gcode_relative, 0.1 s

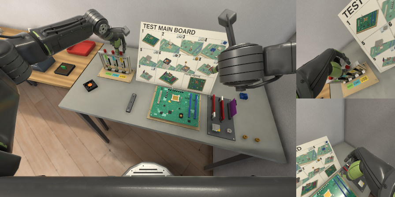R 421 -246 273, 56 9 -83, 23 -97 5, 19, tips 15 23 125, 15 70 125, 6 44 74, -10 40 66, -21 39 60. L 674 144 152, 0 0 -100, -97 25 0, 0, tips 3 -38 124, 27 -58 125, 7 -45 70, -10 -42 61, -22 -41 56. Base. Head 0 56. Camera 95 0 584, 56 0 -83, 0 -100 0

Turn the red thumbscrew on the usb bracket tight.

T2 G91 G1 X0.0 Y0.0 Z0.0 A0.0 B0.0 C0.0 S7.2
T2 M100 (thumb) 4.4 1.1 0.0
T2 M100 (index) -4.5 -1.1 0.1
